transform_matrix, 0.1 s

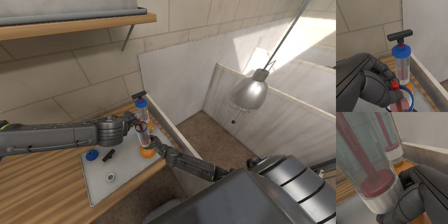R 479 -48 947, 43 79 -44, 88 -48 1, 47, tips 13 10 105, 17 69 105, 4 69 105, -10 70 102, -23 71 91. L 475 -43 1163, 13 -53 -84, -98 -19 -3, 11, tips 13 -26 105, 18 -49 106, 3 -50 105, -10 -43 102, -24 -46 92. Base. Camera 126 -33 1570, 62 -28 -73, -41 -91 0
right matrix: 0.200 0.878 0.435 0.479 0.392 -0.478 0.786 -0.048 0.898 0.014 -0.440 0.947; gripper: 0.047; thumb: 0.013 0.010 0.105; index: 0.017 0.069 0.105; middle: 0.004 0.069 0.105; ring: -0.010 0.070 0.102; little: -0.023 0.071 0.091
left matrix: 0.141 -0.982 0.129 0.475 -0.825 -0.188 -0.532 -0.043 0.547 -0.032 -0.837 1.163; gripper: 0.011; thumb: 0.013 -0.026 0.105; index: 0.018 -0.049 0.106; middle: 0.003 -0.050 0.105; ring: -0.010 -0.043 0.102; little: -0.024 -0.046 0.092
base: 0.000 0.000 0.000

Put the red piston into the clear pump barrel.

right matrix: 0.200 0.878 0.435 0.479 0.392 -0.478 0.786 -0.048 0.898 0.013 -0.440 0.947; gripper: 0.046; thumb: 0.013 0.011 0.104
left matrix: 0.163 -0.976 0.142 0.472 -0.821 -0.214 -0.529 -0.026 0.547 -0.031 -0.837 1.188; gripper: 0.024; thumb: 0.013 -0.019 0.105; index: 0.018 -0.059 0.106; middle: 0.003 -0.059 0.105; ring: -0.010 -0.054 0.102; little: -0.024 -0.057 0.092
